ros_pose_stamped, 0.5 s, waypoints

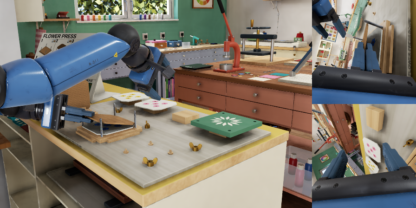R 641 -77 993, 75 33 -57, -58 -9 -81, 80. L 454 12 910, 69 -71 -16, -24 -1 -97, 7. Base. Camera 78 -758 1163, 60 76 -25, 78 -63 -2
right_pose: {position: {x: 0.6409, y: -0.0767, z: 0.9934}, orientation: {x: -0.703, y: 0.540, z: -0.224, w: 0.406}}
right_gripper: {position: 0.0795}
left_pose: {position: {x: 0.4544, y: 0.0123, z: 0.9102}, orientation: {x: -0.348, y: 0.679, z: -0.618, w: 0.189}}
left_gripper: {position: 0.0066}
base: {forward: 0.0000, left: 0.0000, turn_left: 0.000}

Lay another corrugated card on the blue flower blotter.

right_pose: {position: {x: 0.6407, y: -0.0765, z: 0.9933}, orientation: {x: -0.703, y: 0.540, z: -0.224, w: 0.406}}
left_pose: {position: {x: 0.4545, y: 0.0123, z: 0.9109}, orientation: {x: -0.349, y: 0.679, z: -0.618, w: 0.189}}
left_gripper: {position: 0.0296}
base: {forward: 0.0000, left: 0.0001, turn_left: 0.000}
